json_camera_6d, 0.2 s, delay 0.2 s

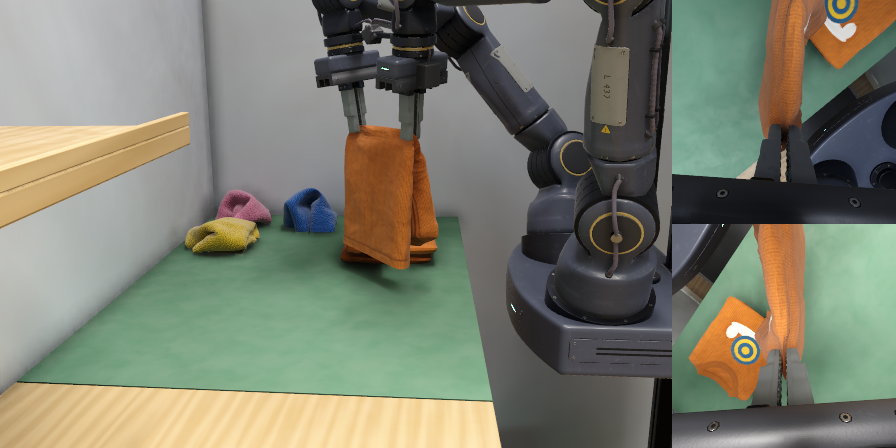R 37 -172 1231, 16 97 21, -78 25 -57, 5. L 119 -147 1128, 1 92 39, 78 -25 57, 5. Base. Camera 1192, -2 -97 -25
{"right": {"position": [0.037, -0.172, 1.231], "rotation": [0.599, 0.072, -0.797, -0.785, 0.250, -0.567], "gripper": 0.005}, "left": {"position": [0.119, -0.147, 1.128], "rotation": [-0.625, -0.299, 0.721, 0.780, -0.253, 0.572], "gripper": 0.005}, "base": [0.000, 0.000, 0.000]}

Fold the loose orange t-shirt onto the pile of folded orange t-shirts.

{"right": {"position": [0.037, -0.172, 1.231], "rotation": [0.600, 0.072, -0.797, -0.784, 0.251, -0.568], "gripper": 0.002}, "left": {"position": [0.118, -0.147, 1.128], "rotation": [-0.627, -0.298, 0.720, 0.779, -0.253, 0.574], "gripper": 0.002}, "base": [0.000, 0.000, 0.000]}
